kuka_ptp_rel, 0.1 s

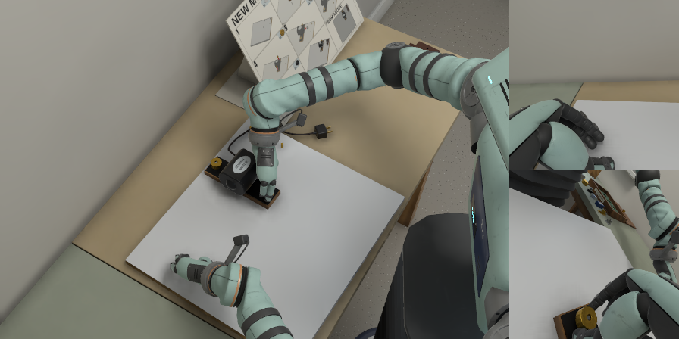R joints 34 52 -29 91 118 -90 -44, 452 -243 46, 1 1 -100, -6 100 1, 14, tips 12 20 104, 12 59 105, 6 36 62. L joints 58 20 -63 71 32 -41 105, 586 -67 33, 6 -62 -78, -100 -8 -2, 20, tips 12 -23 104, 17 -55 105, 3 -56 105. Torso joints 225. Base. Camera 393 618 1336, 6 -58 -82, -99 -10 0

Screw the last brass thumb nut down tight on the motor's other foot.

R: GRIP(8.6)
R: SET_thumb({thumb_x 0.4, thumb_y 1.3, thumb_z 0.0})
R: SET_index({index_x -0.1, index_y 1.6, index_z -0.1})
L: GRIP(29.3)
